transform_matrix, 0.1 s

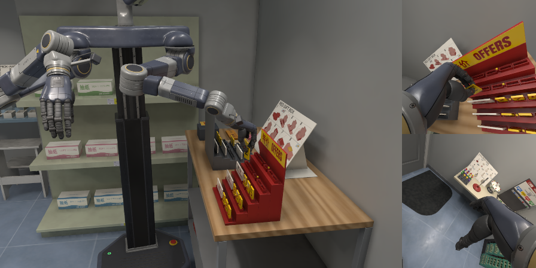R 532 -194 415, 0 0 -100, 100 0 0, 96, tips 15 -12 123, 21 106 124, 4 106 125, -13 107 122, -28 104 102. L 393 408 229, -6 12 -99, 20 -97 -13, 1, tips 15 -39 124, 24 -54 125, 6 -55 125, -10 -43 56, -22 -42 51. Base. Camera 1415 -48 700, -91 24 -35, 25 97 1
right matrix: 0.000 1.000 -0.003 0.532 1.000 0.000 0.001 -0.194 0.001 -0.003 -1.000 0.415; gripper: 0.096; thumb: 0.015 -0.012 0.123; index: 0.021 0.106 0.124; middle: 0.004 0.106 0.125; ring: -0.013 0.107 0.122; little: -0.028 0.104 0.102
left matrix: 0.977 0.204 -0.059 0.393 0.210 -0.970 0.121 0.408 -0.032 -0.131 -0.991 0.229; gripper: 0.001; thumb: 0.015 -0.039 0.124; index: 0.024 -0.054 0.125; middle: 0.006 -0.055 0.125; ring: -0.010 -0.043 0.056; little: -0.022 -0.042 0.051
base: 0.000 0.000 0.000

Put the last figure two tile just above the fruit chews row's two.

right matrix: 0.000 1.000 -0.002 0.532 1.000 0.000 0.001 -0.193 0.001 -0.002 -1.000 0.414
left matrix: 1.000 0.009 -0.019 0.422 0.011 -0.992 0.124 0.419 -0.018 -0.124 -0.992 0.213; gripper: 0.000; thumb: 0.017 -0.050 0.120; index: 0.022 -0.047 0.123; middle: 0.006 -0.050 0.123; little: -0.022 -0.042 0.050
